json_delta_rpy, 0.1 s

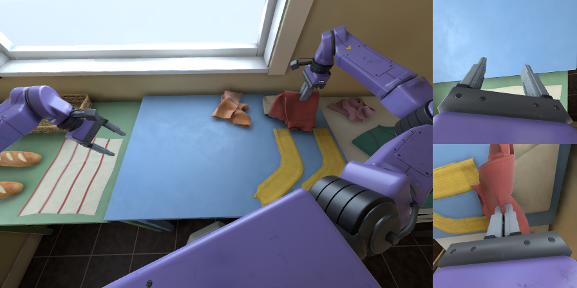R 453 -580 972, 0 -1 -100, 93 -37 0, 8. L 537 170 962, -15 -39 -91, -77 62 -14, 70. Base. Head -24 57. Camera 114 -28 1433, 49 -22 -84, -41 -91 0

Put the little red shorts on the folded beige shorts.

{"right": {"position": {"x": 4.7, "y": -2.0, "z": -5.6}, "grip": 0.05}}
